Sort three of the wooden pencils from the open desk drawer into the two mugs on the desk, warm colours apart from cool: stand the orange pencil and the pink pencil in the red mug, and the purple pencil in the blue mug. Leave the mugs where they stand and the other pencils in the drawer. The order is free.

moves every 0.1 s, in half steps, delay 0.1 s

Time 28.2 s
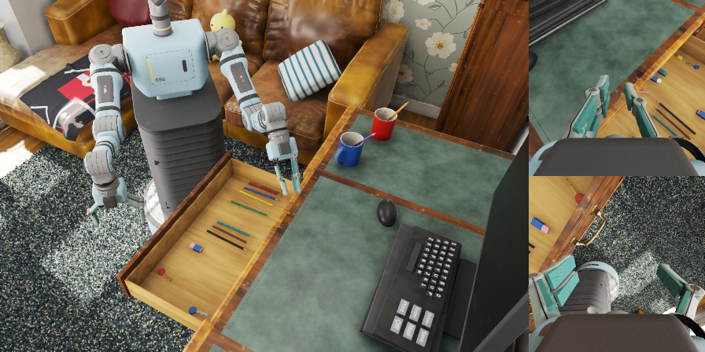C546 R388747440498600498402498478120e376709497 L515732454520568430403503475025e488730540

R450500486495510504500 L421530441511524504500
R452500487495510504500 L419534445511524504500
R453498488498508503500 L420538447511524504500
R461500491498506503500 L423544449511522504500
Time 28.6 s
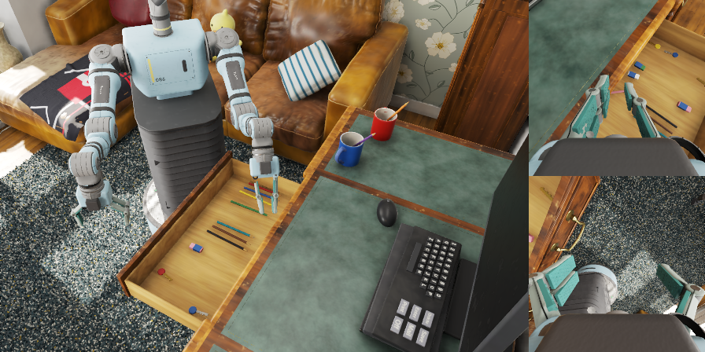C546 R378747437496600496401495485120e371709496 L498739442506575434400501492025e479721532

R469500493498506503500 L432546457508520502500
R480500495 L444546464504516500500
R488500497499502502500 L463538476503512499500
L483520490
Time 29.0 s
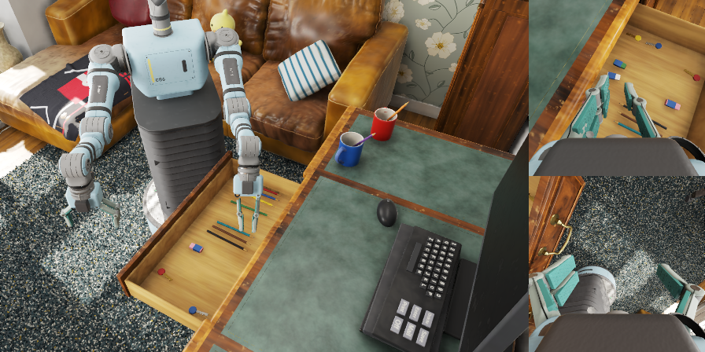C546 R373747436494600495401493488120e368709495 L486748434498579438400501505025e475712528

hold
L503502499499500502500
hold
L500502500
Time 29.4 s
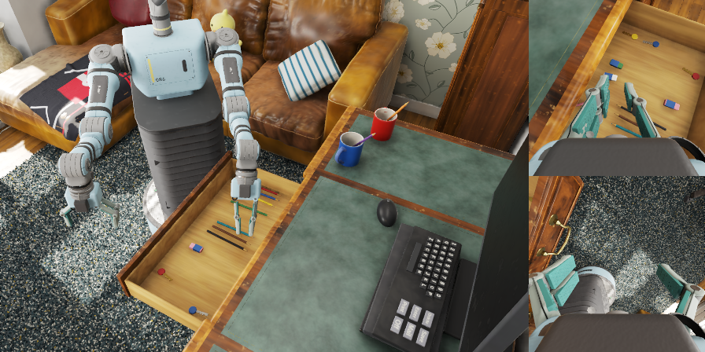C546 R373747436494600495401493488120e368709495 L486749434497579438400500505025e475712528

hold
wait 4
R500504500
hold
hold
